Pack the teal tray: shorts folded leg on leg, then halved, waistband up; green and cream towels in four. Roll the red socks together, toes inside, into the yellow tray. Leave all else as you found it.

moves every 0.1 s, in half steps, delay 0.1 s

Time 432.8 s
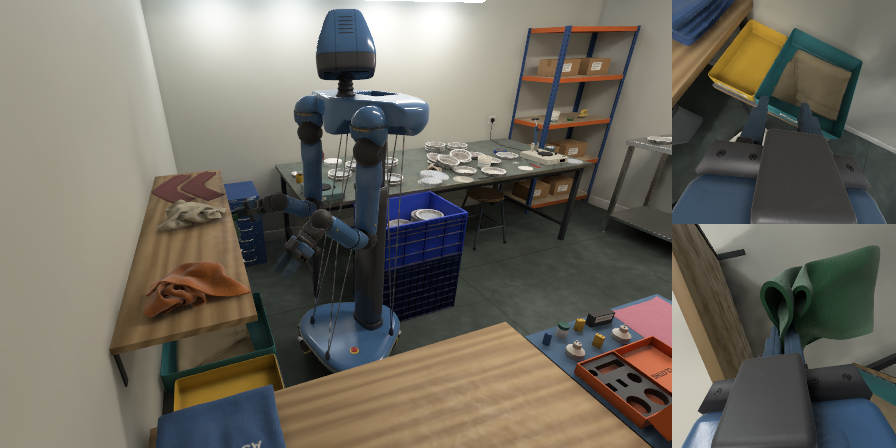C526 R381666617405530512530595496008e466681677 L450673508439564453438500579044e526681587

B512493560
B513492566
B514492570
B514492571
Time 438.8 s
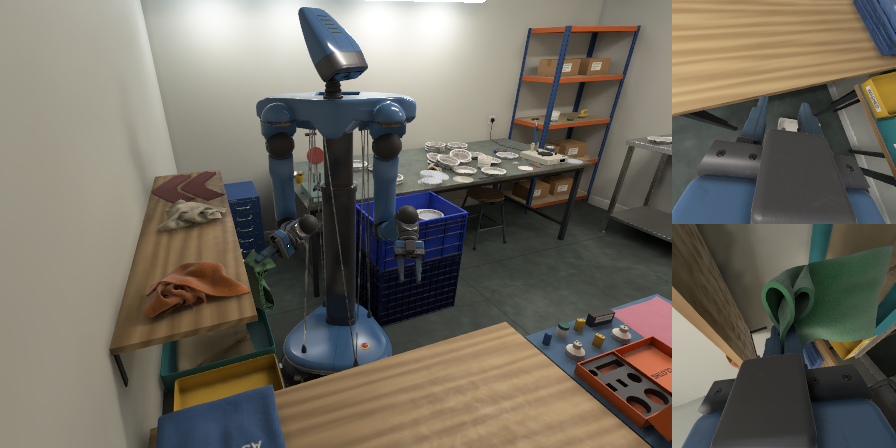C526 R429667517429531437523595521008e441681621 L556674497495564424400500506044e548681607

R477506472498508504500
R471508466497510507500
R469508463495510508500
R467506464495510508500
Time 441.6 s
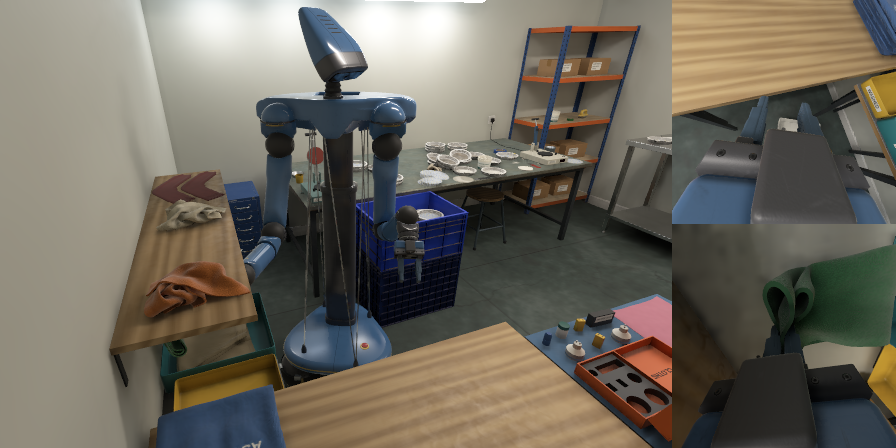C526 R367675475408517465516599507008e434669576 L556674497495564424400500506044e548681607

R488500496
hold
hold
hold
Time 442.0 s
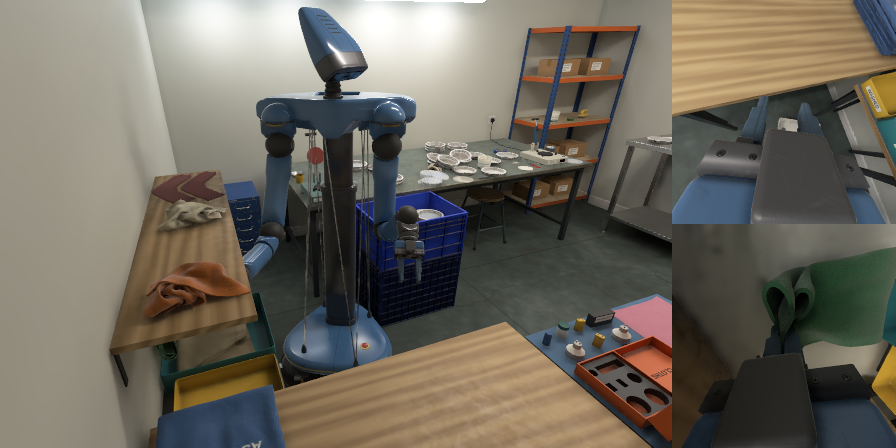C526 R365675474408518465516598507008e432667574 L556674497495564424400500506044e548681607

R498498501498502501500
hold
hold
hold
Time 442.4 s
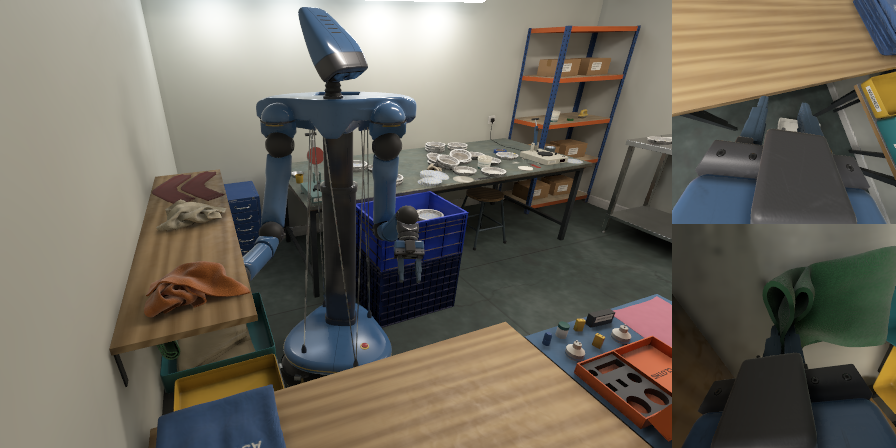C526 R364675474408517466516598506008e432667573 L556674497495564424400500506044e548681607

R501500502
R501508502e501512502 L500510500e500510500
R500526500e500528500 L500526500e500526500
R500540500e500540500 L500540500e500538500
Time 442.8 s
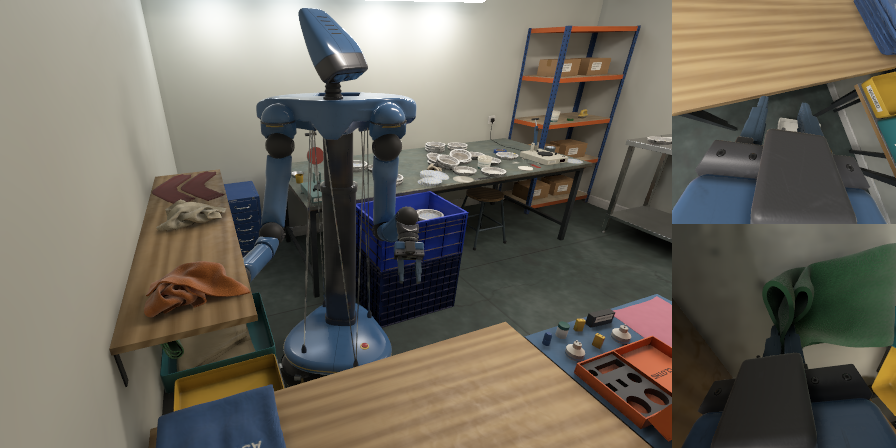C526 R365677475408517466516598506008e432668574 L556676497495564424400500506044e548682607

R500544500e500542500 L500544500e499542503
R500540500e500542500 L500542500e499540503
R500530500e500538500 L501532502e501538497
R501514502e500524500 L501516502e500524496
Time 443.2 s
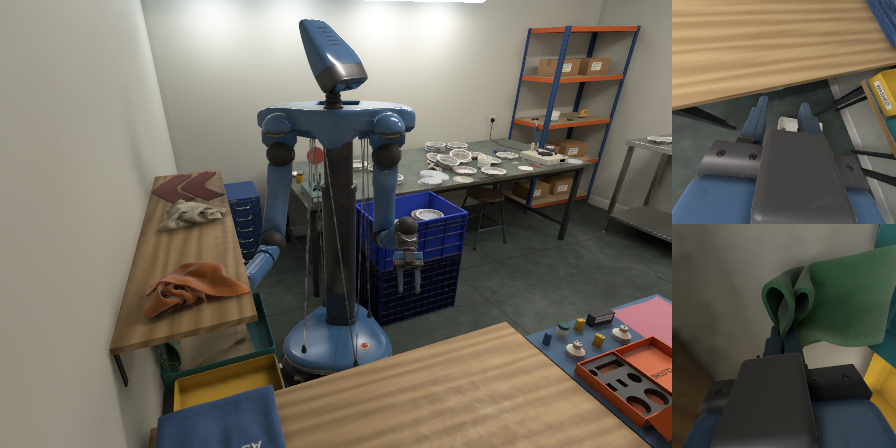C526 R364687474408517466516598506008e432677574 L556685497495564424400500506044e548691608

hold
L500498500
hold
R500500500
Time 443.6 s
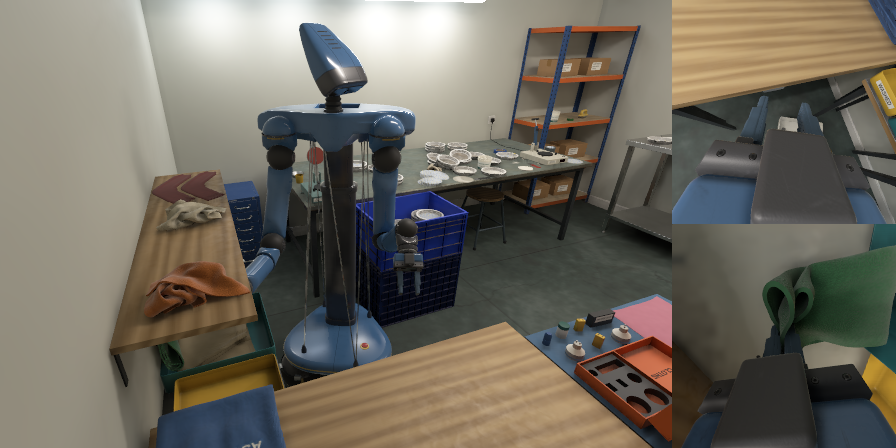C526 R365688475408517466516598506008e432680574 L556686497495564424400500506044e548694607

hold
hold
hold
hold
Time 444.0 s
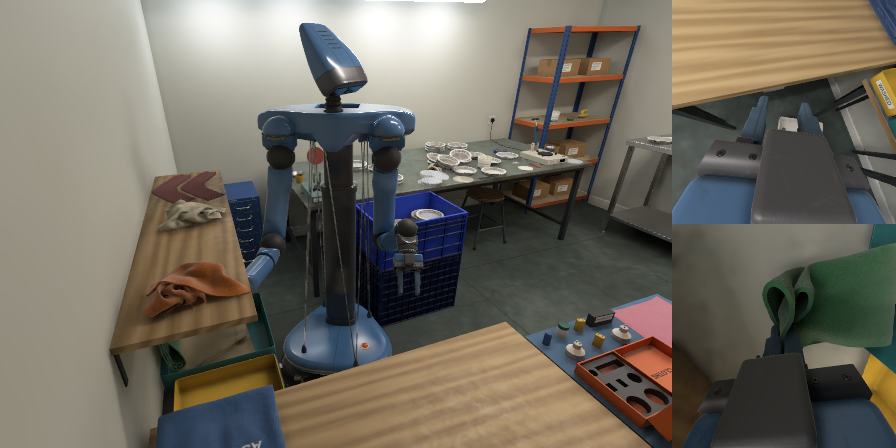C526 R365688474408517466516598506008e432680574 L556686497495564424400500506044e548694607

hold
hold
hold
hold
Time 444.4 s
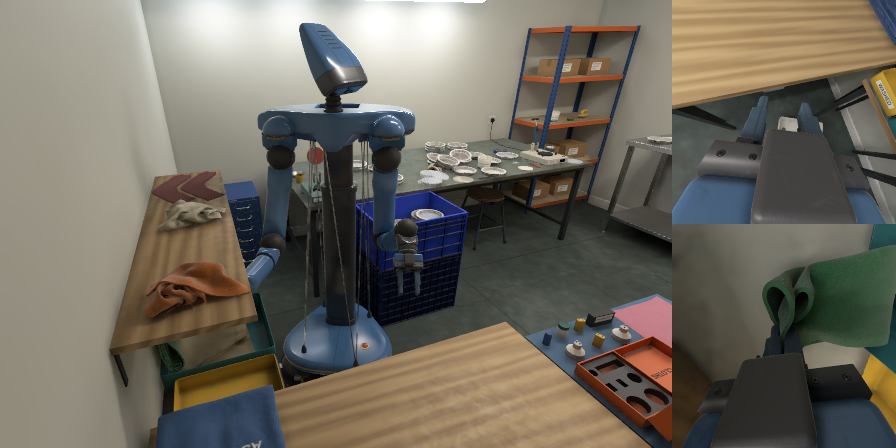C526 R365688474408517466516598506008e432680574 L556686497495564424400500506044e548694607

hold
R497506499501500497500
R494516499501500494500
R494526499503500491500
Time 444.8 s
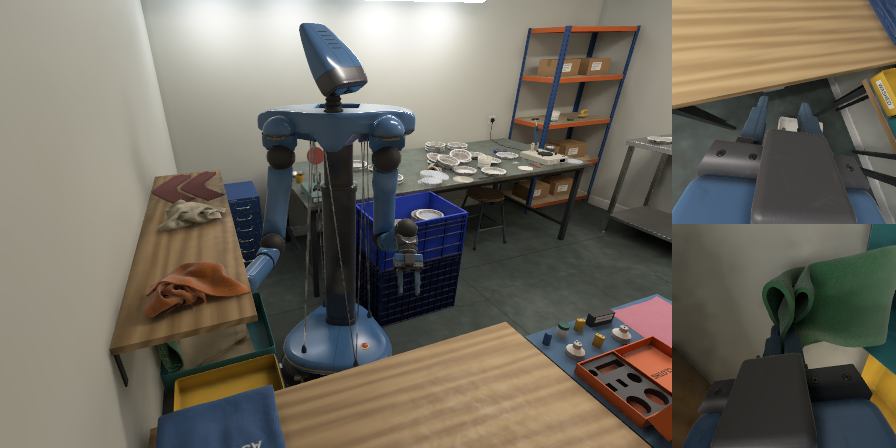C526 R364689474408519466518598507008e432680573 L556686497495564424400500506044e548694607

R497532499503500486500
R504530502504500483500
R512526507506500484500
R523520509506500487500
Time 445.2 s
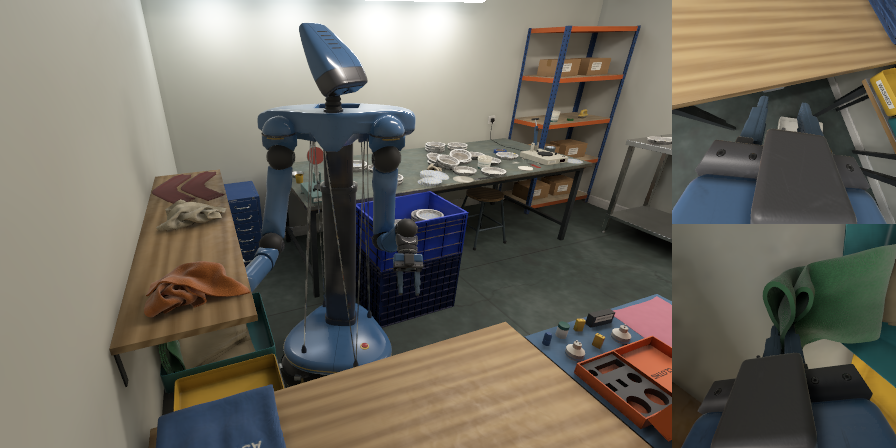C526 R364696475410530467528596510008e431679573 L556686497495564424400500506044e548694607

R531514511504500488500
R534512512502500489500
R532512513502500489500
R532514513505500490500
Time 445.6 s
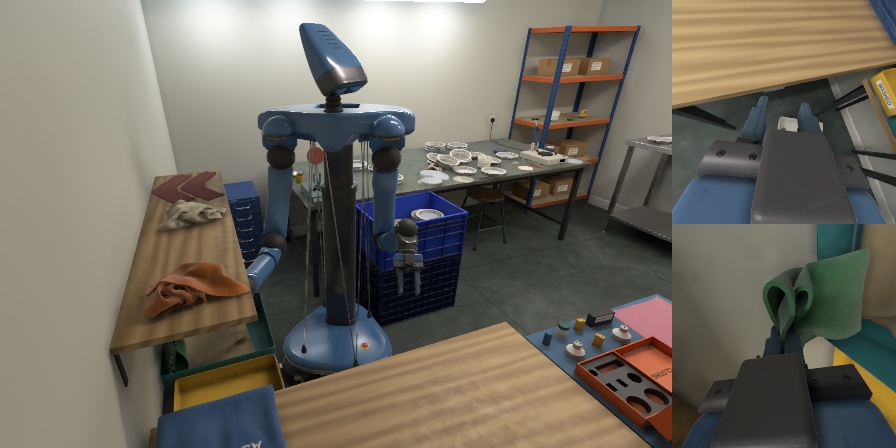C526 R371699477413538467536593513008e433681575 L556686497495564424400500506044e548694607

R532518513505500490500
R531518511502500489500
R531518511504500488500
R531520511504500488500
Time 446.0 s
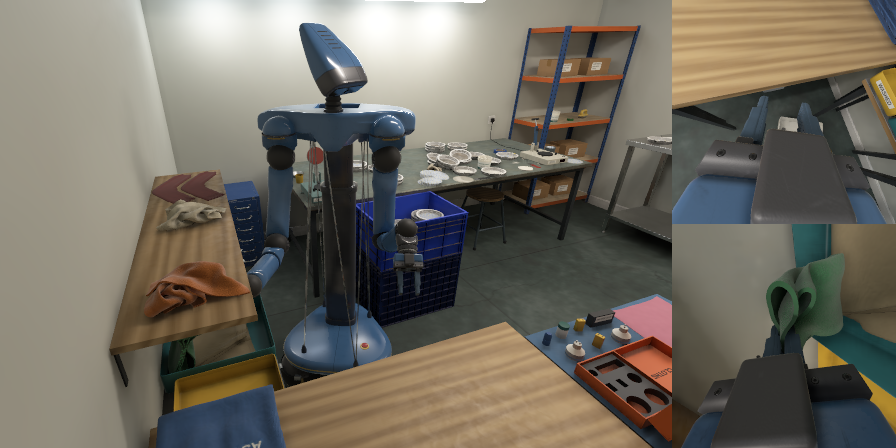C526 R378703480417545468543589516008e435682577 L556686497495564424400500506044e548694607

R530522509505500490500
R528522510505500490500
R528522510504500488500
R529522512504500488500
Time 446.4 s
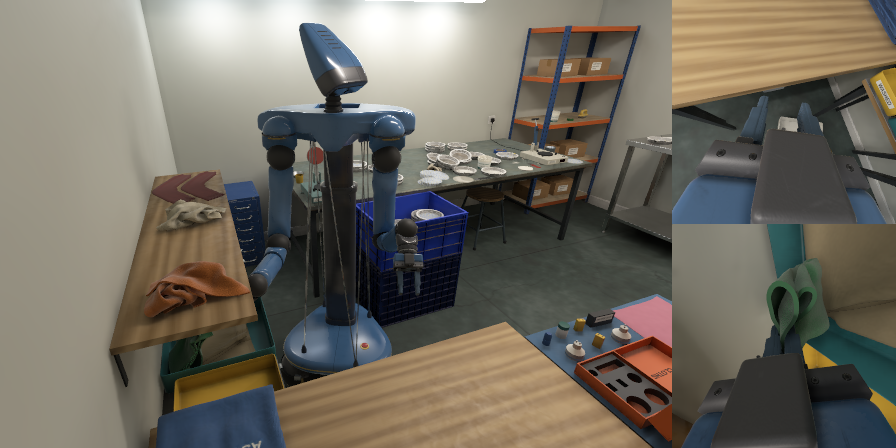C526 R384708482421553470550585519008e437683579 L556686497495564424400500506044e548694607

R528524510504500488500
R528526510504500488500
R528526510506500487500
R527526509506500487500
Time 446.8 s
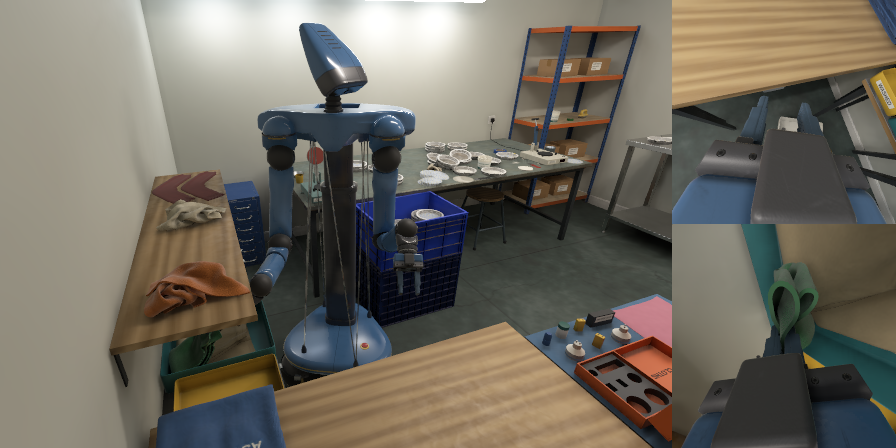C526 R391713485426561472557580522008e438684581 L556686497495564424400500506044e548694607

R525526510504500488500
R525526510504500488500
R525526510504500488500
R525528510504500488500
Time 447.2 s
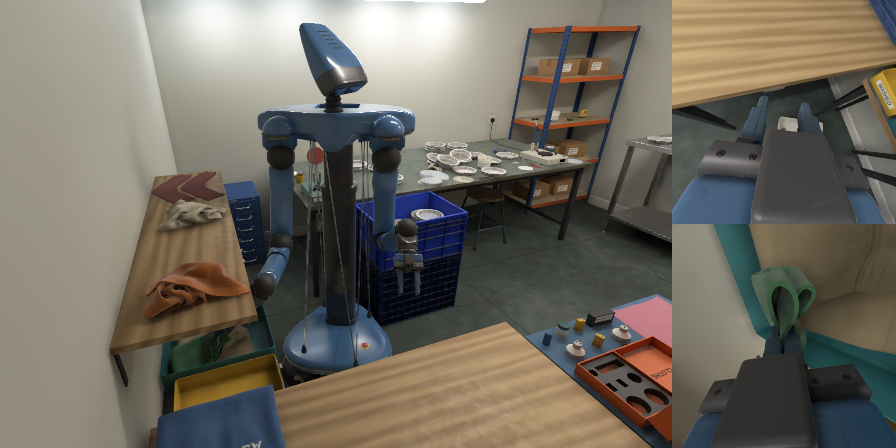C526 R396719487431568474563574524008e439685582 L556686497495564424400500506044e548694607

R527528509506500487500
R525528510506500487500
R525528510504500488500
R525528510504500488500
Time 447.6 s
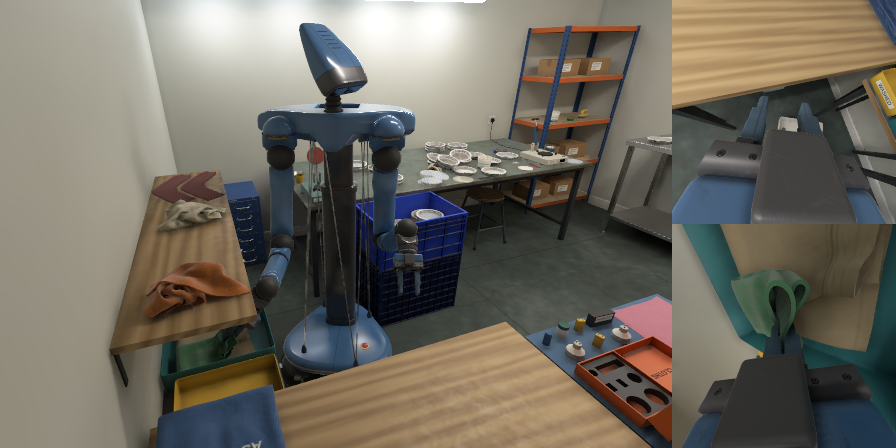C526 R402726489438574477570567527008e440685582 L556686497495564424400500506044e548694607

R523526509504500488500
R518522505502500489500
R512518504502500492500
R507508503
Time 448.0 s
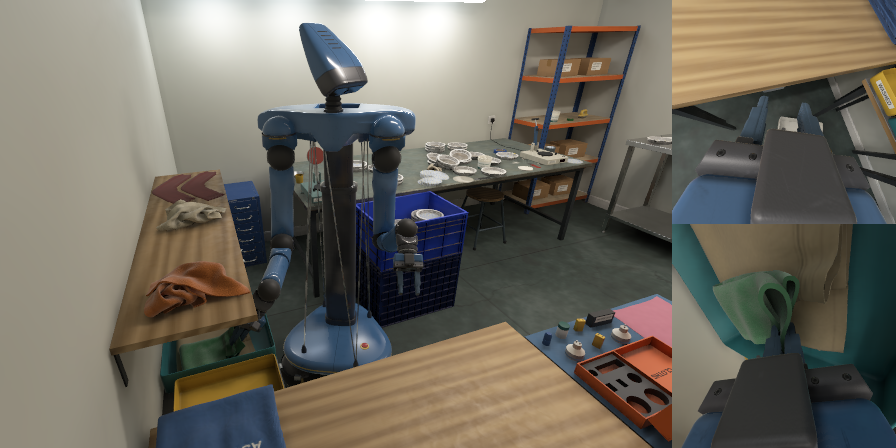C526 R406731490443579478574561528008e440685583 L556686497495564424400500506044e548694607

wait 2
R500500500
hold
R503500501
R507502503
R509504503501502497500
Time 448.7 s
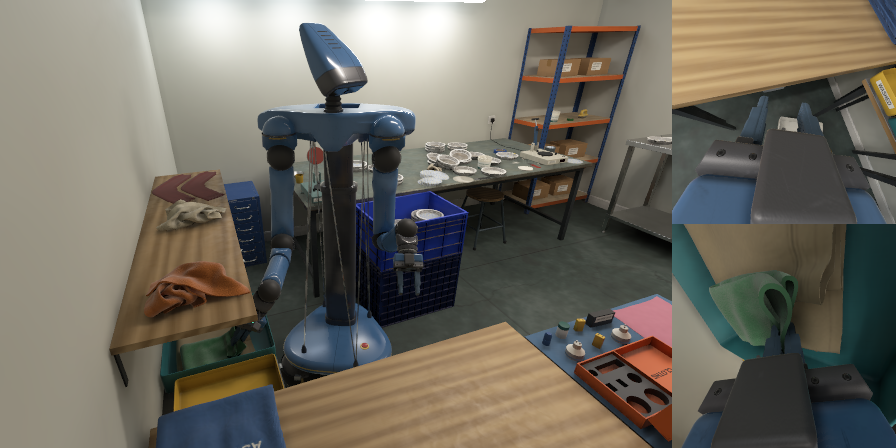C526 R407732491444580478575560528008e440686583 L556686497495564424400500506044e548694607

R512504504
R511502502
R507502503502500499500
hold
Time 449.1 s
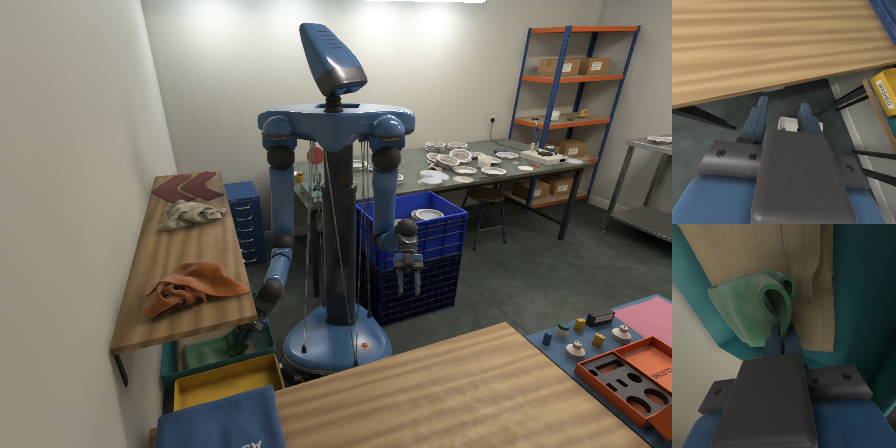C526 R409733491444580479575560528008e441686584 L556686497495564424400500506044e548694607

R501500502501500497500
hold
hold
R500500500500500500512
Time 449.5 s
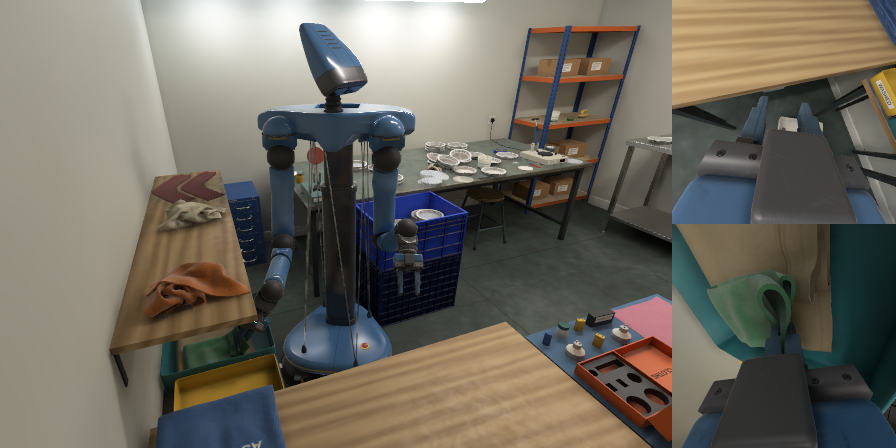C526 R410733492445581479576559528008e441686584 L556686497495564424400500506044e548694607

hold
hold
hold
hold
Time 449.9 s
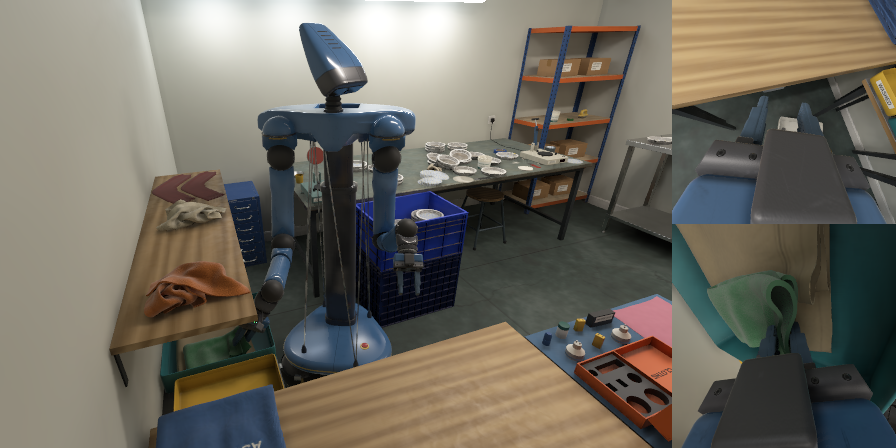C526 R410733492445581479576559528020e441686584 L556686497495564424400500506044e548694607

hold
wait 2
R507496503
R512492504502500499500
R516488506
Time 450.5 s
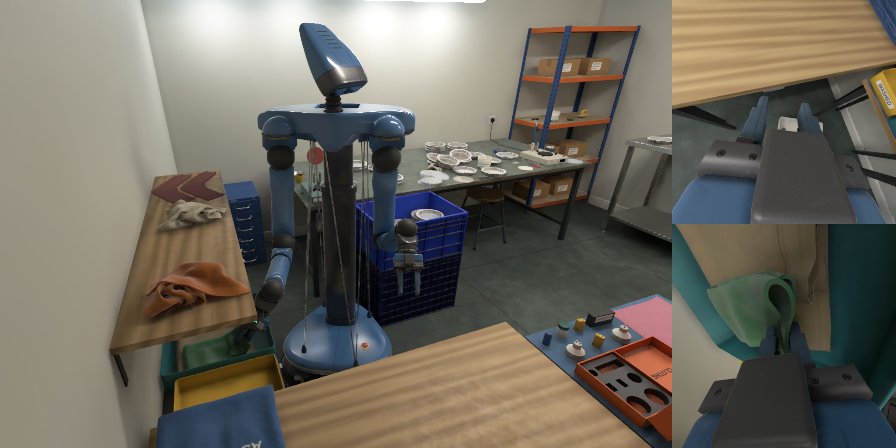C526 R411732492445581480576559528020e441686584 L556686497495564424400500506044e548694607

R519484507501500497500
R520482509
R519480507
R519478507
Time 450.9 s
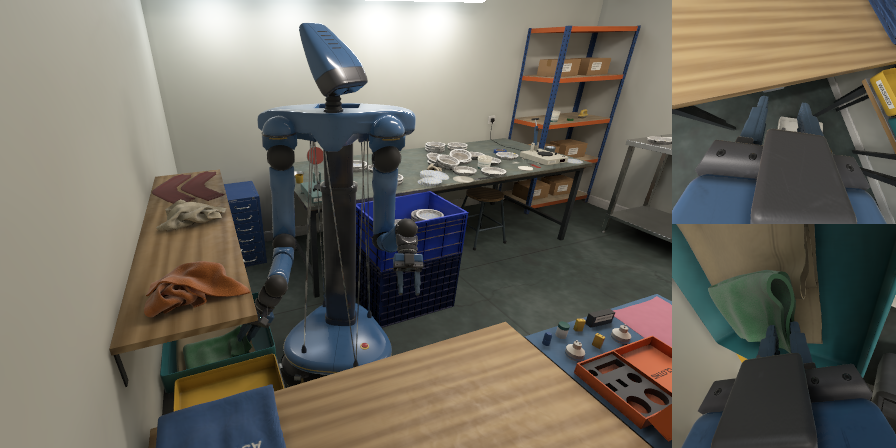C526 R415729493446582480577557529020e442686585 L556686497495564424400500506044e548694607

R516478506
R515478505
R515476505
R515474505500498500500
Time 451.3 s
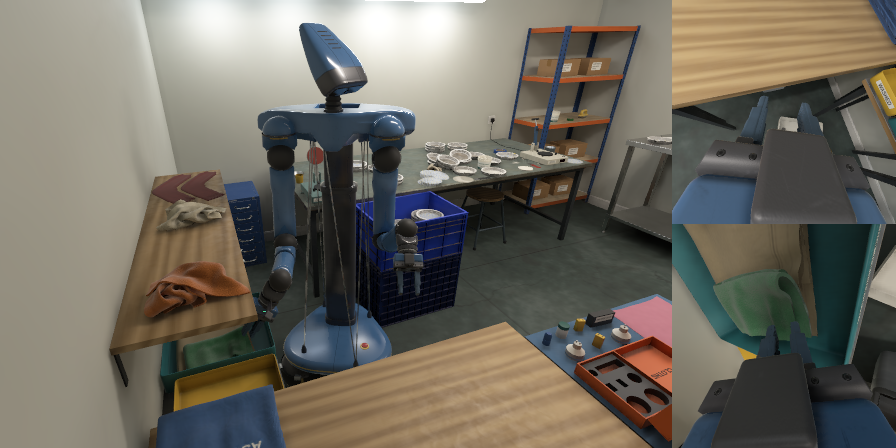C526 R418724495446582480577557529020e443686586 L556686497495564424400500506044e548694607

R513474506501498502504
R512476507499498503500
R512476507499496503505
R512474507499496503500
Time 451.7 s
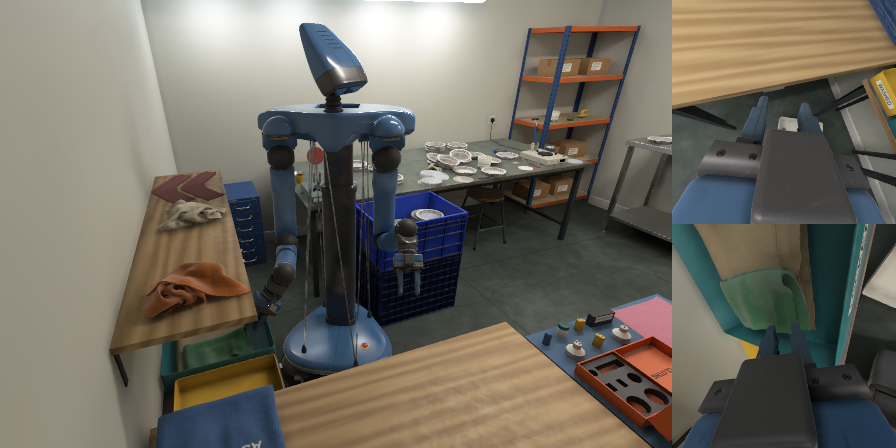C526 R421719496445581479575559530025e444687586 L556686497495564424400500506044e548694607

R510474508
R507474507498498501500
R507474507499496503504
R508474509499496503500
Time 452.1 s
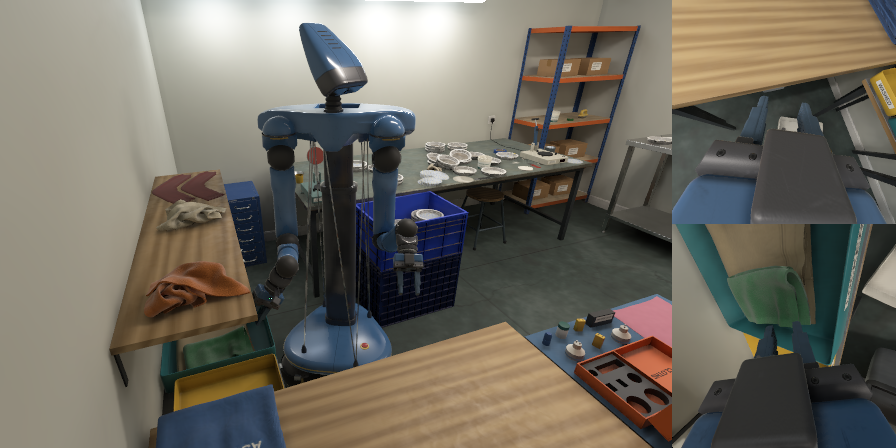C526 R423713498445580477574560531029e445687588 L556686497495564424400500506044e548694607

R507474507499496503500
R504480507
R503486505
R501492502
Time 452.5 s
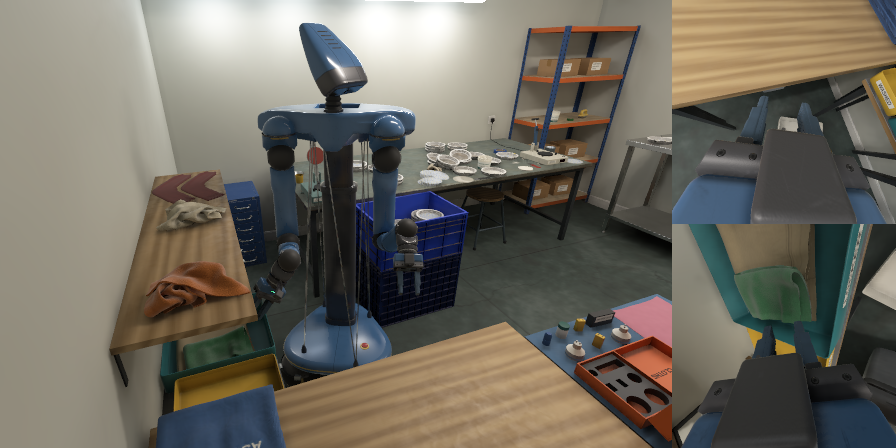C526 R425708499444579475572561533029e446688589 L556686497495564424400500506044e548694607

hold
hold
hold
R508492505502492503503
R517484508504484507505
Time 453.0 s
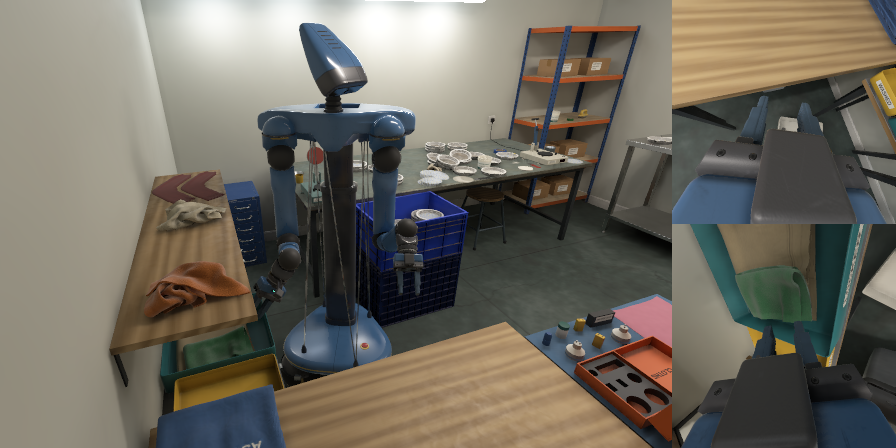C526 R425707499444579475572561533029e446687588 L556686497495564424400500506044e548694607

R526476512507476507500
R531470516511470510508
R534468516512468511500
R534468516510468512500
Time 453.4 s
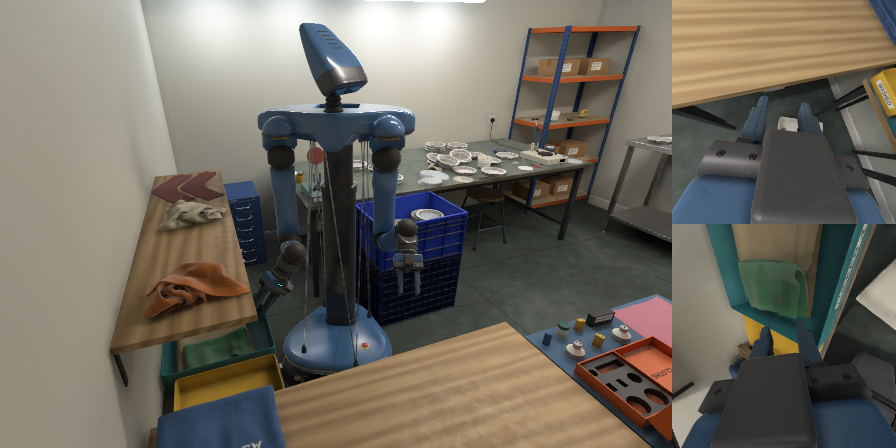C526 R430702502444577470561563548037e447689592 L556686497495564424400500506044e548694607

R533470514509468511500
R532472513511468510505
R529474512512468511500
R528476510512468511500
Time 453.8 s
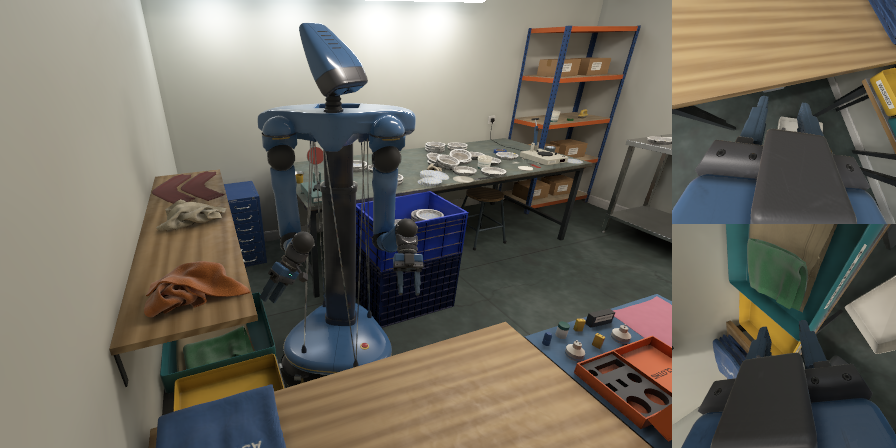C526 R437695505446575462541563566042e448690595 L556686497495564424400500506044e548694607

R527478509512468511500
R524480508510468512504
R522482508511470514500
R520482506511470514500
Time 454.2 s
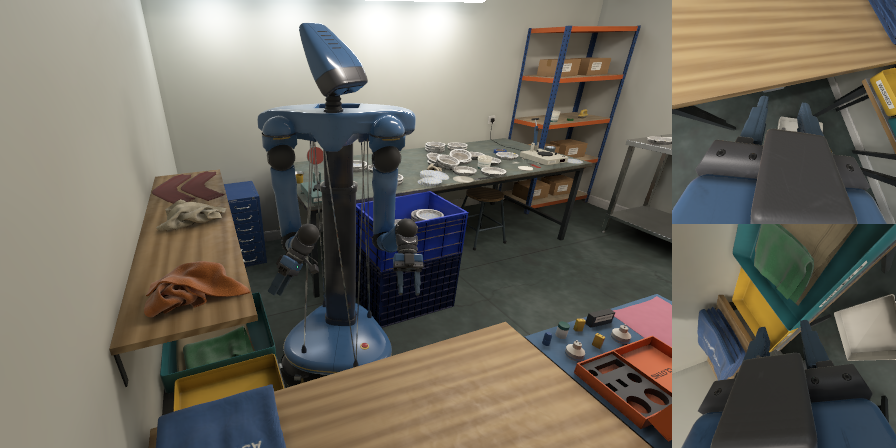C526 R443690508450574455517559579046e449690597 L556686497495564424400500506044e548694607

R519482504512470516500
R517486504511470517503
R517486504511472517500
R518486505511472517500
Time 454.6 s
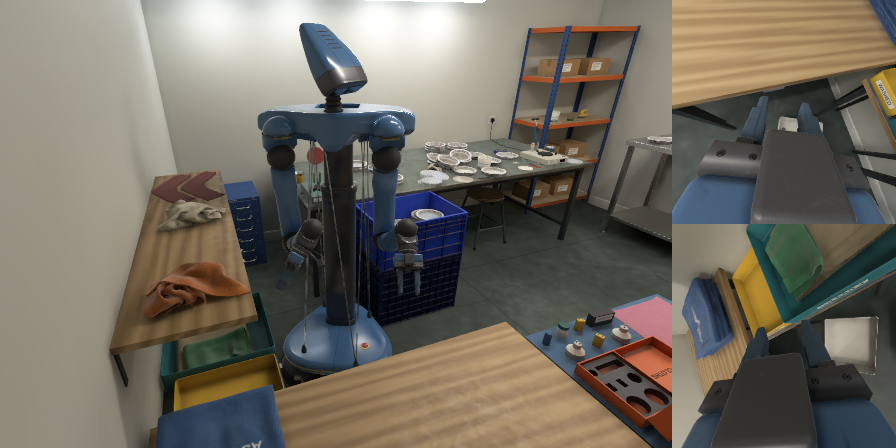C526 R448687509452572450491553585049e450690598 L556686497495564424400500506044e548694607

R517486504511470517500
R515488505511470517503
R515488505512472519500
R517488504512472519500
